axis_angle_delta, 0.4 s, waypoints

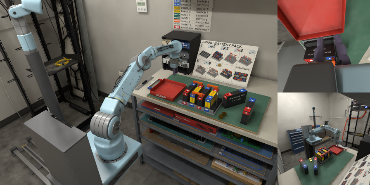R 759 11 155, 0 -1 -100, 100 -1 0, 22. Base. Camera -375 -597 836, 64 54 -54, 60 -80 -9

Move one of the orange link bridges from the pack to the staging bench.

position: 0.0 0.0 0.0
base: -0.2 -10.7 -0.1
